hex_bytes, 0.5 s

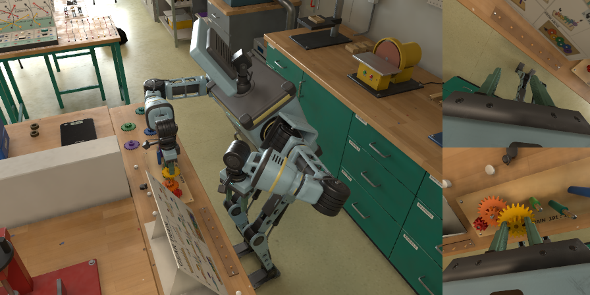R -223 1041 1190, 0 100 0, -33 0 95, 33. L 41 936 895, 0 100 0, -70 0 72, 60. Base. Camera 1131, -1 62 79, 100 1 0

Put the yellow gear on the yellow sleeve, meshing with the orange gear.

7FF802899800800800CD6800800800800800800755800800800
